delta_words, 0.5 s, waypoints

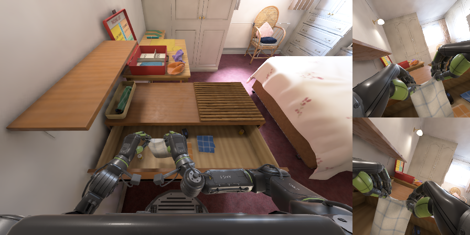R -45 484 269, -41 72 56, -1 -62 78, 0, tips 16 44 123, 21 57 126, 4 53 125, -12 50 121, -28 51 109. L -130 484 268, 41 71 57, 0 62 -78, 0, tips 16 -43 123, 21 -57 126, 4 -53 125, -13 -49 122, -28 -52 109. Base. Head 0 50. Camera 1307, 0 77 64, 100 0 0

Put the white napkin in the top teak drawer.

R right 1 down 39 near 35 tipnear 8 open 1t502517493i499487495m500496498r500501500l500500500 L right 1 down 39 near 34 tipnear 8t501482492i499513495m501503498r500500500l500499500 E499500
